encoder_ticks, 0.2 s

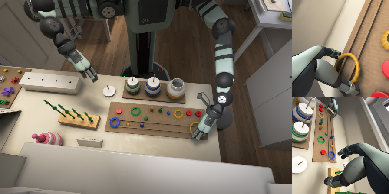R joints 169 89 46 121 81 -17 -82, 391 -350 960, 0 0 -100, 86 52 0, 61, tips 12 2 104, 20 76 105, 5 76 105, -8 34 55. L joints 94 10 53 42 24 -26 -76, 689 81 771, 1 0 -100, -71 70 -1, 81, tips 12 10 103, 20 -89 104, 5 -90 106, -8 -33 56. Torso joints 619. Base. Camera 817 -226 1478, -45 14 -88, 25 97 2
3972,3055,2571,3424,2973,1851,1115,61,12,2,104,20,76,105,5,76,105,-8,34,55,3121,2157,2652,2528,2322,1747,1178,81,12,10,103,20,-89,104,5,-90,106,-8,-33,56,619,0,0,2048

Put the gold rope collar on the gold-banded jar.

3972,3055,2571,3424,2973,1851,1115,61,12,3,104,20,76,105,5,76,105,-8,34,55,3120,2156,2651,2527,2321,1747,1178,81,12,3,104,20,-87,105,5,-87,106,-8,-34,56,619,0,0,2048
